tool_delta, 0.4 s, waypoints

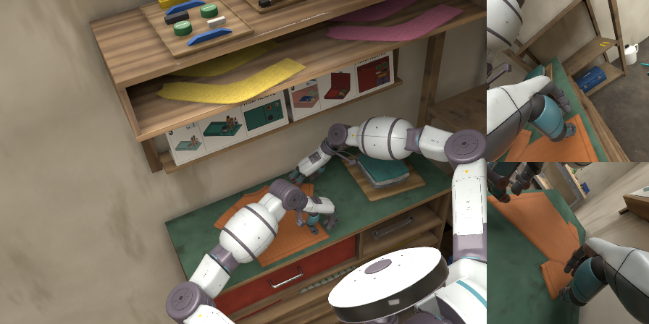R 69 1292 1316, -19 93 31, -92 -6 -39, 36, tips 22 29 153, 30 86 155, 6 87 154. L 99 1293 1073, 0 100 5, -92 2 -39, 27, tips 22 -34 154, 30 -82 154, 6 -82 154. Base. Camera 2185, -9 66 75, 99 14 0

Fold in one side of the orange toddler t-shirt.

R515503527500500500499t500500500i500500500m500500500 L500504530500500500500t500500500i500500500m500500500 B500500500
